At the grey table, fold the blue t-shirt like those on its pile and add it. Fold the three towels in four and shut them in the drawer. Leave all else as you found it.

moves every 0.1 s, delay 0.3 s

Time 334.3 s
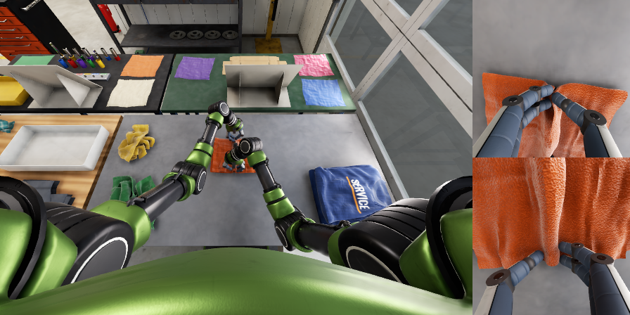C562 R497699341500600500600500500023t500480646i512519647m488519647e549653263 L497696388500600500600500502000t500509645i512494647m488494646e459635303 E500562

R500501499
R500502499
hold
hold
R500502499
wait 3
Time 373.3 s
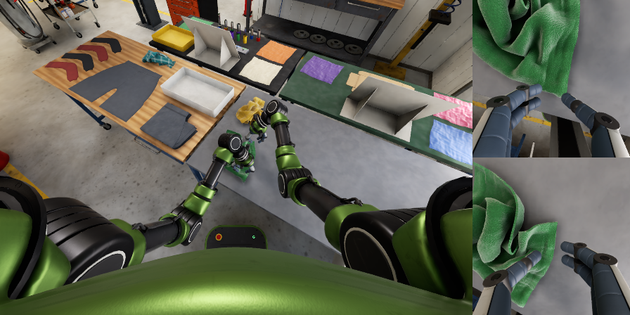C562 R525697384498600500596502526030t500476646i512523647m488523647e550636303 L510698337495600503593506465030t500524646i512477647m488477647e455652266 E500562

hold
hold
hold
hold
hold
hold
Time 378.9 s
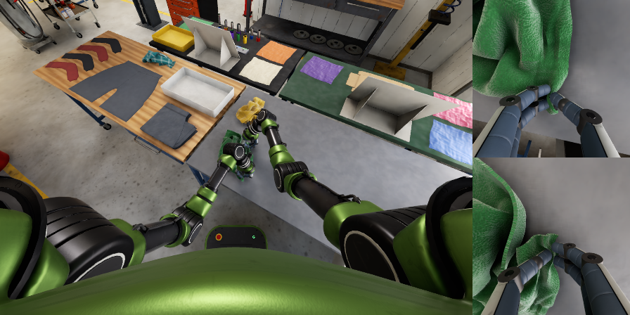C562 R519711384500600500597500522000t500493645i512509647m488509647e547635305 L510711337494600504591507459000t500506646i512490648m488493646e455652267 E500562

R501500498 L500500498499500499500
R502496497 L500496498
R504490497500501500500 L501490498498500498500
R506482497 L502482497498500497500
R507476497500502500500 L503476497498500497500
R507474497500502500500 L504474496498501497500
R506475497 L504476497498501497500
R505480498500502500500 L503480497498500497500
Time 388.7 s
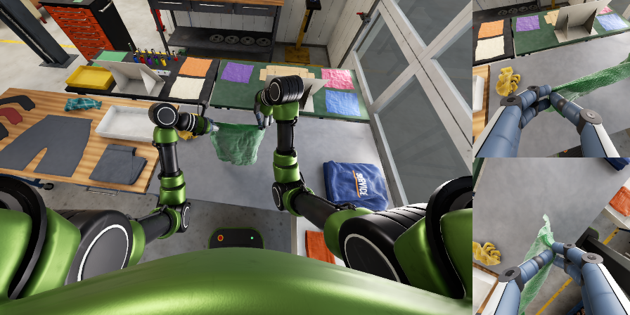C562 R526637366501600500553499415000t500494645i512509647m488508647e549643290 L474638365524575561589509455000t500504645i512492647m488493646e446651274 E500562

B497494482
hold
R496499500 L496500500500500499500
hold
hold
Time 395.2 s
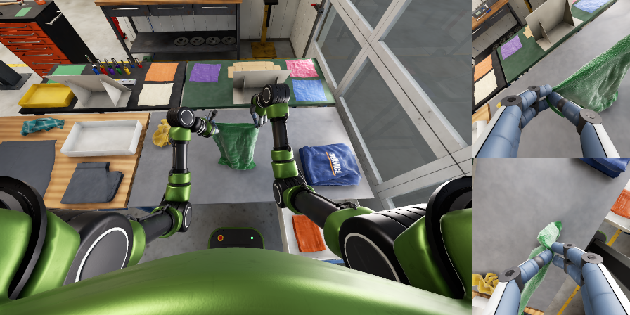C562 R525659385500600500553499415000t500494645i512509647m488508647e547641295 L471659383512571570573541445000t500504645i512492647m488493646e447649277 E500562

R500525523501502500500 L500524523496509511500
R500524523 L500524522495509512500
R500525522 L500524522495509512500
R499524521500501500500 L500523521496508511500
R499521518 L499520519497507509500
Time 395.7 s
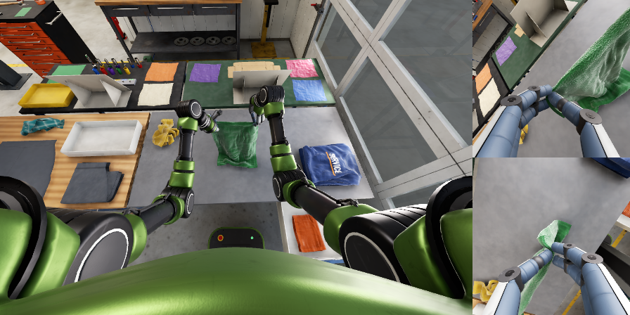C562 R524670396500600500552500414000t500494645i512509647m488508647e547638299 L471670394510576565558549434000t500504645i512493647m488493646e449645288 E500562

R499515514 L499515514498506507500
R500509507501501500500 L499509508
L500504502499502502500
hold
hold
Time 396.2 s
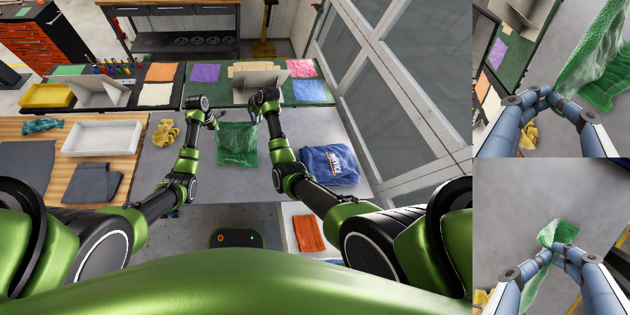C562 R524679404500600499551499414000t500494645i512509647m488508647e546634304 L470679402506580559543552426000t500503645i512493647m488493646e450640296 E500562

hold
hold
L500499500
hold
hold
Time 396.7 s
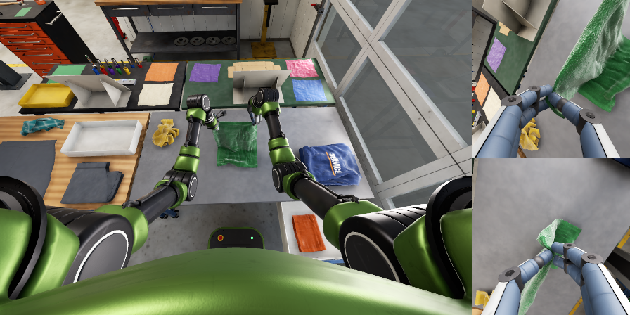C562 R524680405500600500550500413000t500494645i512509647m488508647e546635304 L470680402506581559542552425000t500503645i512493647m488493646e451639297 E500562

L500499498
hold
hold
R500499499
B504500500
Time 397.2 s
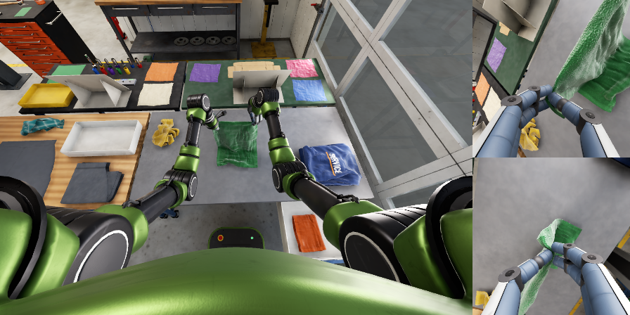C562 R524680405500600500550500413000t500494645i512509647m488508647e546635304 L471680402505581559542552425000t500503645i512493647m488493646e451639297 E500562

B512500500
B523501500
B532501500
B540501500
B544501500
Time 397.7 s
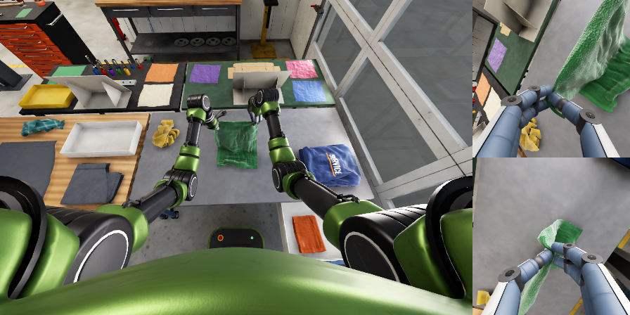C562 R524679406500600501550500413000t500494645i512509647m488508647e546634307 L470679404505580559542552426000t500503645i512493647m488493646e451639300 E500562

B546502500
B544502500
B541501500
B534501500
B526501500
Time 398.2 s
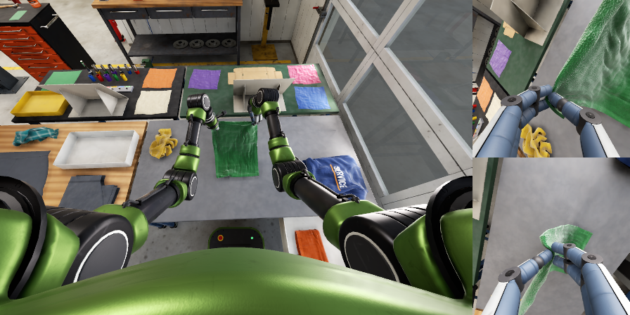C562 R524680404500600500550500413000t500494645i512509647m488508647e546634303 L470680402505581559542552425000t500503645i512493647m488493646e451639296 E500562

B517500500
hold
hold
hold
hold
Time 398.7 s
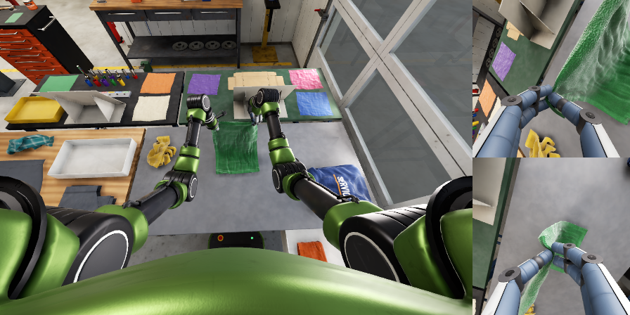C562 R524680403501600500550500413000t500494645i512509647m488508647e546635302 L471680401506581559542551425000t500503645i512493647m488493646e451639295 E500562

hold
hold
hold
hold
hold
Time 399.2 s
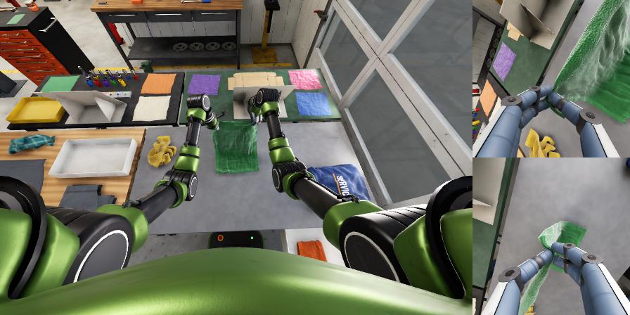C562 R524680405501600500550500413000t500494645i512509647m488508647e546634305 L471680403506581559542552425000t500503645i512493647m488493646e451639298 E500562

hold
hold
hold
hold
hold
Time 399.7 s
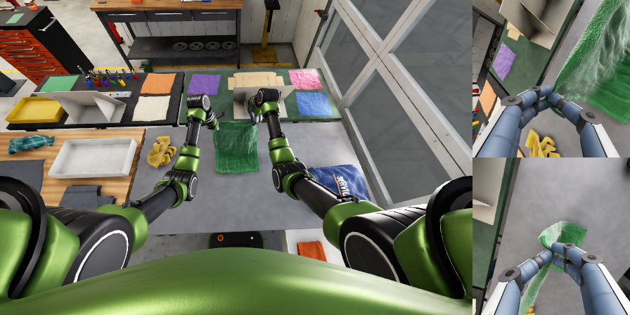C562 R524679405500600500550500413000t500494645i512509647m488508647e546635304 L471680402505581559542552425000t500503645i512493647m488493646e451639297 E500562

hold
R500499498 L500499498
hold
hold
hold
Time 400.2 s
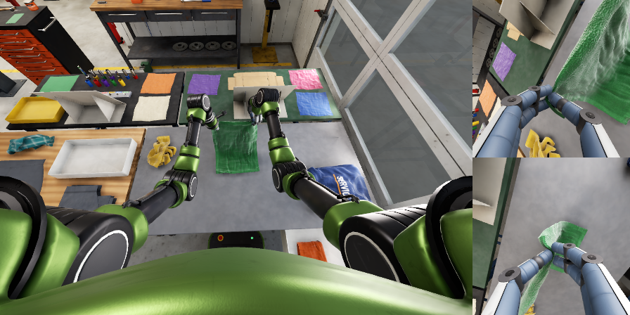C562 R524680405500600500550500413000t500494645i512509647m488508647e546635304 L471680402505581559542552425000t500503645i512493647m488493646e451639297 E500562

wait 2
R500502499 L500502499
R500508498e500507502 L500508499e500508502
R500518498e500516502 L500518498e500517502
R500527498e500524502 L500527498e500524502
R500531499e500525502 L500531499e500526502
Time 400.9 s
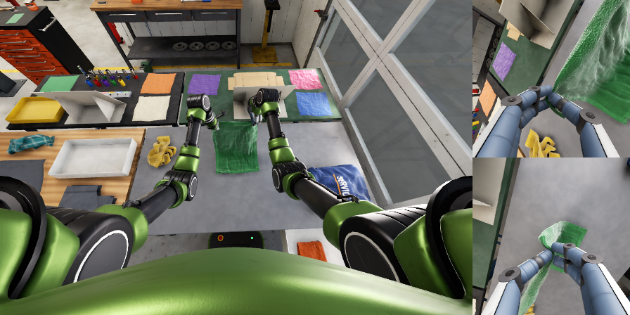C562 R524680405500600500550500413000t500494645i512509647m488508647e546635304 L471680402506581559542552425000t500503645i512493647m488493646e451640297 E500562

R501528499e500525502 L500529499e500525502
R501526499e500524502 L500526499e500525502
R501524499e500524502 L500524498e500525502
R500525498e500524503 L500524498e500525502
R500521499e500524503 L500521499e500524503
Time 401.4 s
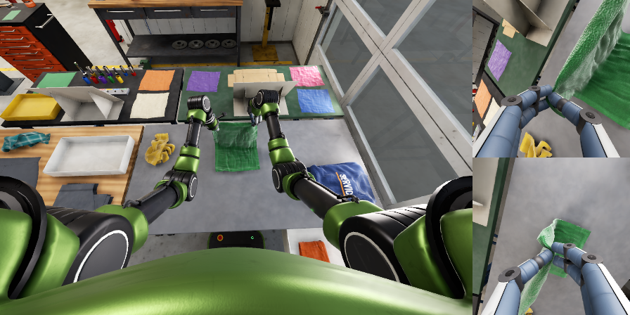C562 R524681405501600500550500413000t500494645i512509647m488508647e546636304 L471682402505581559542552425000t500503645i512493647m488493646e451641297 E500562

R500514499e500520503 L500514499e500520504
hold
hold
hold
hold
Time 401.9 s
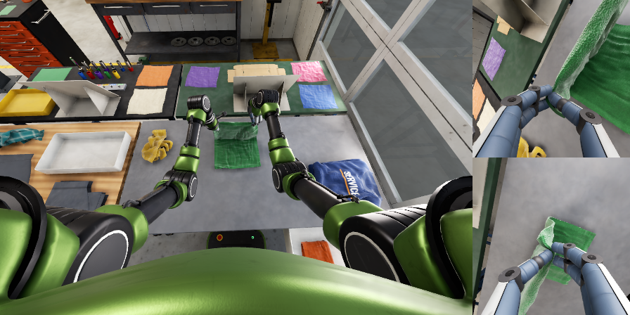C562 R524680405500600500550500413000t500494645i512509647m488508647e546635304 L471680402506581559542552425000t500503645i512493647m488493646e451640297 E500562

hold
hold
R500500499
hold
R500500499 L500500499
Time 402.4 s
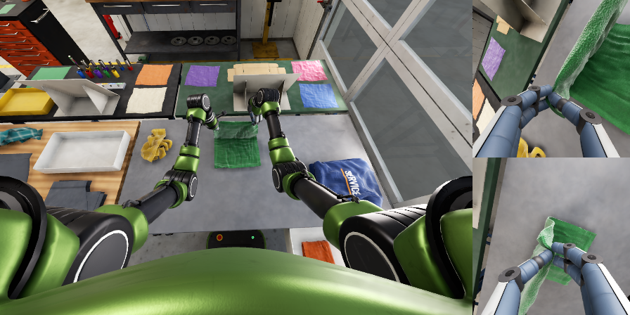C562 R524680405500600500550500413000t500494645i512509647m488508647e546635304 L471680402506581559542552425000t500503645i512493647m488493646e451639297 E500562

R500503503 L501502503499500501500
R501508508 L501506509498501502500
R502515516500501500500 L502511517496501504500
R503522522 L503515523495501505500
R504526526 L504518526494502506500
R504527525500501501500 L504518525494502506500
R504524510501502501500 L504517509495502505500
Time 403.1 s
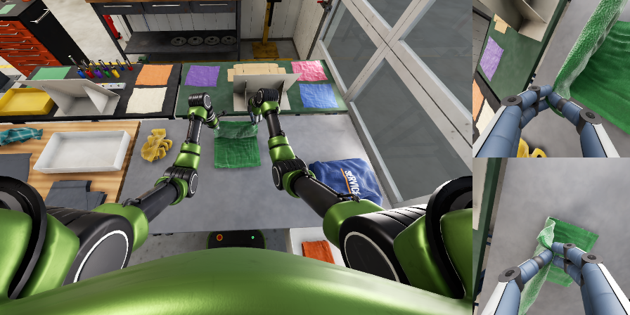C562 R524683409501600500550500413000t500494645i512509647m488508647e546631309 L471682407504582556540551423000t500503645i512493647m488493646e452635304 E500562

R503520492501503500500 L503515489495501504500
R502516475 L502514472
R501512467501502500500 L501511463497500501500
R501511464500502500500 L501512460
R501512465499502500500 L501513462498500500500
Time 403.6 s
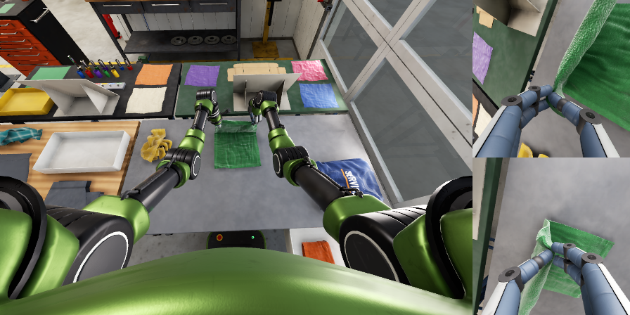C562 R525694413500600500548500412000t500494645i512509647m488508647e546629310 L472690410499587549534547418000t500503645i512493647m488493646e454629309 E500562

R501514467498502500500 L501516464497500500500
R501516469497502500500 L501518465497500500500
R501517469497502500500 L501519465496500500500
R501517469497502500500 L501520464496500500500
R501517469497502500500 L501520464496500500500
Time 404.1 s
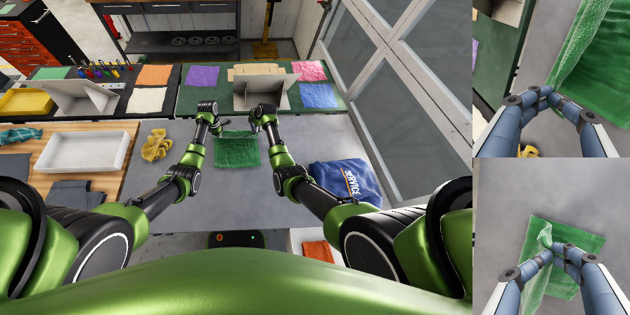C562 R526699400500600499545499411000t500494645i512509647m488508647e547639298 L473696396498589546534544417000t500503645i512493647m488493646e454639298 E500562

R501517469497502500500 L501521465496500500500
R501518470497502499500 L502521466496500500500
R501518470 L502522467496500500500
R502518471499502500500 L503522467496500500500
R503519471499502500500 L503522468495500500500
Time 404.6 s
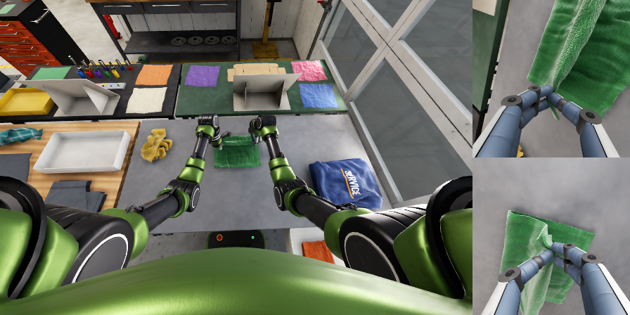C562 R527707387500600495543495410000t500494645i512509647m488508647e548645288 L473705381498591541534539415000t500503645i512493647m488493646e452645287 E500562

R502517475499502500500 L503519472496500500500
R502513480500502500500 L502516477496500500500
R501507488 L501509486
hold
R500501497 L500501497
